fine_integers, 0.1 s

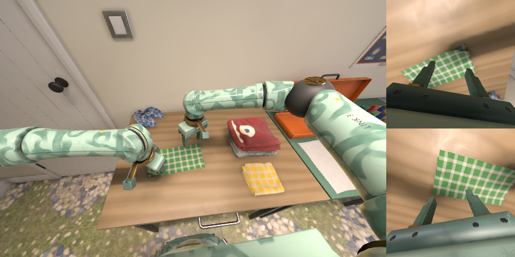R 494 -54 885, 0 6 -100, -50 86 5, 65. L 393 103 890, 19 -2 -98, 55 83 9, 65. Base. Head -8 48. Camera 154 -11 1347, 66 -9 -74, -14 -99 0
49395,-5361,88510,-8094,30208,857,6451,39323,10350,88959,8642,28253,497,6499,0,0,0,-1386,8365

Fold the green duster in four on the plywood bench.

50705,-3732,88076,-6559,30868,758,6697,39726,9138,88457,6528,28915,426,6499,0,1,0,-1392,8371
